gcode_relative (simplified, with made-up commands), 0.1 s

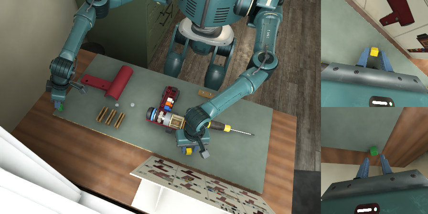R 645 -444 70, 18 -34 -92, 89 45 0, 32. L 634 115 41, 8 5 -100, 45 -90 -1, 32. Base. Camera 973 99 839, -51 -16 -85, -36 93 3

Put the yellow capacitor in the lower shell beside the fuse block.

T2 G91 G1 X0.0 Y0.0 Z0.0 A0.0 B0.0 C0.0 S16.5
